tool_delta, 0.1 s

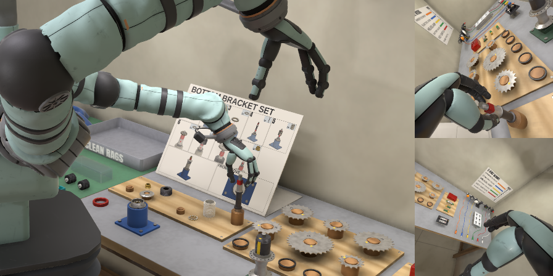R 125 270 941, 0 100 0, 91 0 41, 81, tips 13 -10 103, 18 89 104, 3 90 105. L 122 725 1656, 0 100 0, -93 0 37, 27, tips 13 -20 104, 20 -60 106, 5 -59 105. Base. Camera 858, 2 35 94, 100 -5 0

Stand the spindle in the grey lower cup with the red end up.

R500500500 L500500515500500500499t500500500i500500500m500500499 B500500500
